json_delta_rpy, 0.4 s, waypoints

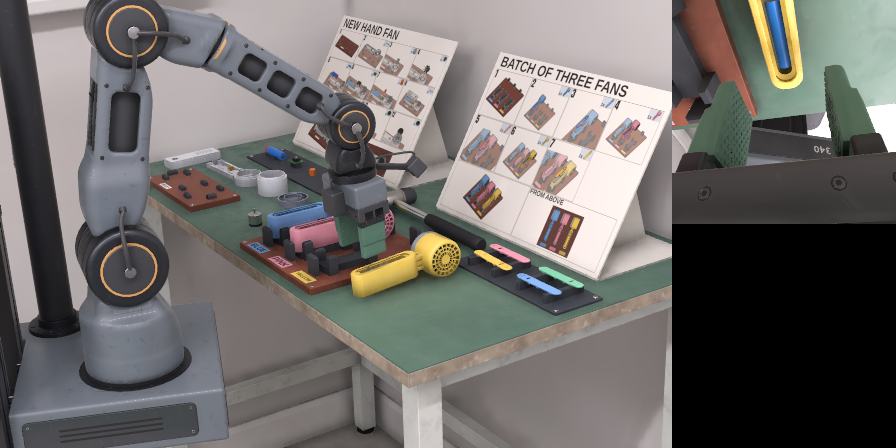R 406 72 86, 8 3 -100, 37 -93 0, 52. Base. Camera 156 -1458 688, 13 93 -35, 99 -16 -6

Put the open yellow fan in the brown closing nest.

{"arm": {"position": {"x": 31.8, "y": 13.2, "z": -41.0}, "rotation": {"roll": 0.0, "pitch": -0.1, "yaw": 0.0}, "grip": 0.43}}
